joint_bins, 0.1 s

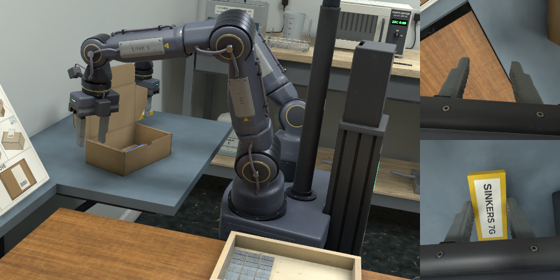R joints -19 44 -12 70 -12 71 -70, 569 -142 50, 0 0 -100, 99 -10 0, 39. L joints 13 10 1 89 -19 73 -35, 441 369 136, 8 -1 -100, -44 -90 -2, 50. Torso joints 329. Base. Camera -247 1470 617, 31 -89 -34, -93 -36 9

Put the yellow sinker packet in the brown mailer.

125 123 128 126 127 136 129 82 128 128 128 128 128 128 128 115 128 128 128 128
